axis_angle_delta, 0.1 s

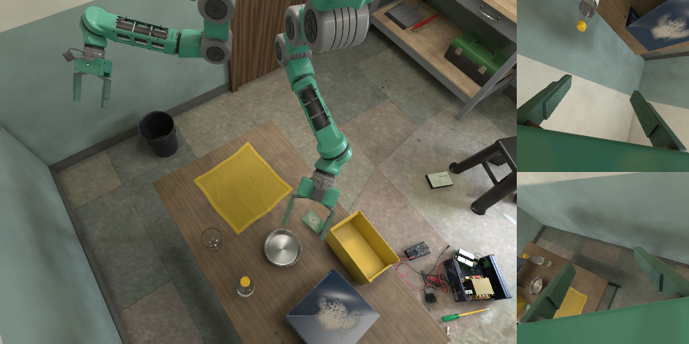R 296 -423 1228, 73 21 -65, 15 -98 -14, 104. L 330 381 1185, 85 9 -52, -13 99 -4, 104. Base. Camera 658 380 2095, -41 -20 -89, -48 88 3

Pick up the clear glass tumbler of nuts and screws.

right position: 0.0 0.1 -0.1; rotation: 0.86 -0.47 -0.19 0.1
left position: 0.0 0.2 0.1; rotation: 0.95 0.12 0.28 0.1
base: 0.3 -2.7 2.0
